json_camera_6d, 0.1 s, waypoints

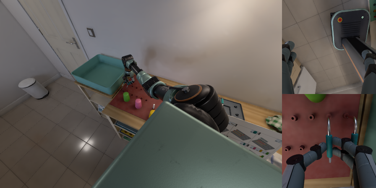R -106 -105 897, -3 61 79, -91 -35 23, 7, tips 0 -12 146, 12 13 147, -12 12 147. L -238 630 434, 6 63 77, 75 -54 38, 126, tips 0 75 145, 12 -74 147, -12 -74 147. Base. Head -50 51. Camera 1602, 0 -63 -78
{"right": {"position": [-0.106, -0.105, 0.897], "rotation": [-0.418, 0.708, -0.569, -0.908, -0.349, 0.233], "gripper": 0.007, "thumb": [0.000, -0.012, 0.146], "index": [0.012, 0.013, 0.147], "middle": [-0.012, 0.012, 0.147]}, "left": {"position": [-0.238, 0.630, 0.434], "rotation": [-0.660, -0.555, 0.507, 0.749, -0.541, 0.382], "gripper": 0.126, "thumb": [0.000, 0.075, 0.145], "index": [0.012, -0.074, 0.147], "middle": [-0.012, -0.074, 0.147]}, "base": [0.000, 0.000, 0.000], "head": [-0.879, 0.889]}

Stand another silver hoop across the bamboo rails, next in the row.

{"right": {"position": [-0.105, -0.124, 0.873], "rotation": [-0.418, 0.709, -0.568, -0.908, -0.349, 0.233], "gripper": 0.000, "thumb": [0.000, -0.001, 0.141], "index": [0.012, 0.004, 0.144], "middle": [-0.012, 0.003, 0.143]}, "left": {"position": [-0.237, 0.630, 0.434], "rotation": [-0.659, -0.562, 0.500, 0.750, -0.537, 0.385], "gripper": 0.126, "thumb": [0.000, 0.075, 0.145], "index": [0.012, -0.074, 0.147], "middle": [-0.012, -0.074, 0.147]}, "base": [0.000, 0.000, 0.000], "head": [-0.866, 0.888]}
